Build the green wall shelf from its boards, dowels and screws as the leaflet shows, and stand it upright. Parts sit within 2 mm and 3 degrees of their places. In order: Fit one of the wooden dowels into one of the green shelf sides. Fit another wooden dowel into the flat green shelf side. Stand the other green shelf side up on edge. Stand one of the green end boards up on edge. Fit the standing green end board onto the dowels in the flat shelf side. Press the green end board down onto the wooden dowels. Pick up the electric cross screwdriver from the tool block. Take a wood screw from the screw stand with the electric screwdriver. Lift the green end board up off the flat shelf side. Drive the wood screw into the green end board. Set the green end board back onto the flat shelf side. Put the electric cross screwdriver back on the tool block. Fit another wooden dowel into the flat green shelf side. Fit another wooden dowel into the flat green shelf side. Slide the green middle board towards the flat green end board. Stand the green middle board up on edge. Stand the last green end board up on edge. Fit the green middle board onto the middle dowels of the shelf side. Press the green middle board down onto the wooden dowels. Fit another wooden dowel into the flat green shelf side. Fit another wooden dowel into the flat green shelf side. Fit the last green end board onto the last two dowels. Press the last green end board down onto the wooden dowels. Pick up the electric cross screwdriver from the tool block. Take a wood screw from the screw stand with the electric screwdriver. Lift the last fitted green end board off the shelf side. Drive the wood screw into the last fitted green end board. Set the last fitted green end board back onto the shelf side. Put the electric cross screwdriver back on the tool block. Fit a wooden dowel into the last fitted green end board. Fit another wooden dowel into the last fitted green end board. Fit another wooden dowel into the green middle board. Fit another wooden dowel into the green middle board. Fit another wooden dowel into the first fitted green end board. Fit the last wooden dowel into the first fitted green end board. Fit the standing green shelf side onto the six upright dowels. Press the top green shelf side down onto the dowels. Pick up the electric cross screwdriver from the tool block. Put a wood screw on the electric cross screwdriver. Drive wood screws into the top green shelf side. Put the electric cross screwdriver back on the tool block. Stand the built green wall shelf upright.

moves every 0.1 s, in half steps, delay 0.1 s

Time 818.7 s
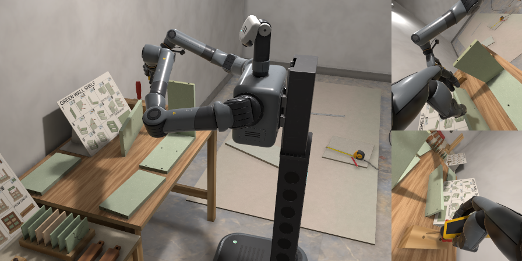C529 R444711783474595520430496429036t504519622i525566623m506576623r486567620e547687754 L455689697475597507472500404044t516483624i526423624m506423624r485423621e464679589

hold
R500496500
hold
hold
R504500498498504502500
R508504501494506504500
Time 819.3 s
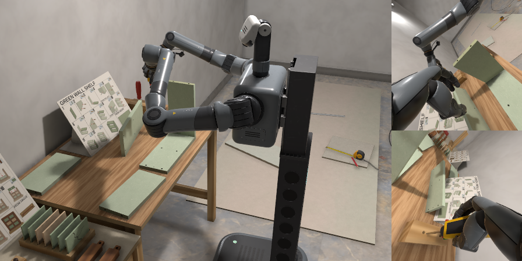C529 R444712784474594521430497429036t504519622i525566623m506576623r486567620e547687754 L455689697475597507472500404044t516483624i526423624m506423624r485423621e464679589

R510508501494506504500
R508508501494506504500
R504510498
R502512498
R500512498
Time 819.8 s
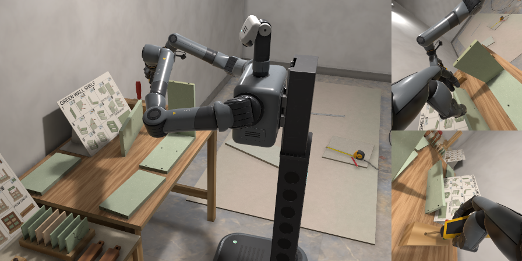C529 R445715784473595518427492432036t504519622i525566623m506576623r486567620e550690754 L455689697475597507472500404044t516483624i526423624m506423624r485423621e464679589

R500512498
R500508498
hold
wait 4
R500496500
hold
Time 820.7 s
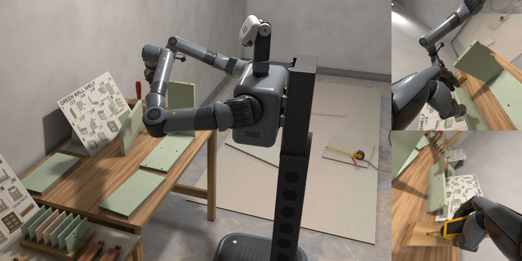C529 R445718784473595518427492432036t504519622i525566623m506576623r486567620e550691754 L455689697475597507472500404044t516483624i526423624m506423624r485423621e464679589

hold
R500512498
R500526496e506506500
R500538498
R500554498
